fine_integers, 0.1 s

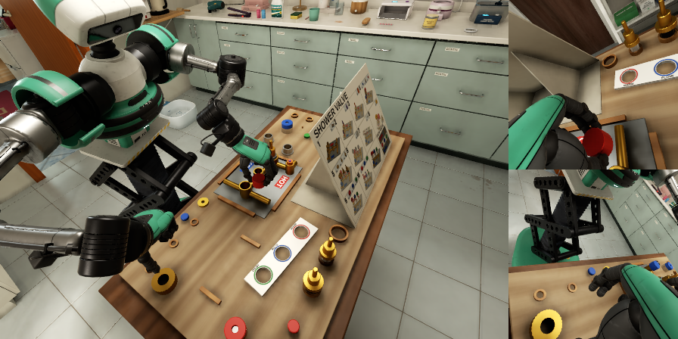R 421 -386 142, 0 -1 -100, -49 87 -1, 66, tips 15 6 124, 24 87 126, 6 87 125, -10 40 66, -22 39 59. L 544 -99 99, 0 -1 -100, -99 -13 0, 29, tips 15 -25 124, 24 -68 125, 6 -69 125, -9 -40 58, -21 -40 53. Base. Camera 738 -545 604, -30 66 -69, 94 34 -8
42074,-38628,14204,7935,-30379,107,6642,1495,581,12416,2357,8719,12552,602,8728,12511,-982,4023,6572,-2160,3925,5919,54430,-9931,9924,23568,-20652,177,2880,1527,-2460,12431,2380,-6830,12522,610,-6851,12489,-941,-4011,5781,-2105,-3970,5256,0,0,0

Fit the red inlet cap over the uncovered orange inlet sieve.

42094,-38622,14202,7938,-30377,110,6646,1500,590,12418,2355,8737,12551,600,8746,12513,-985,4015,6572,-2138,3929,5926,56823,-4687,11314,26697,-16492,-9,1436,1704,-4538,11846,2285,-5788,12270,588,-5877,12156,-1039,-4107,5712,-2108,-4064,5181,10,11,-3
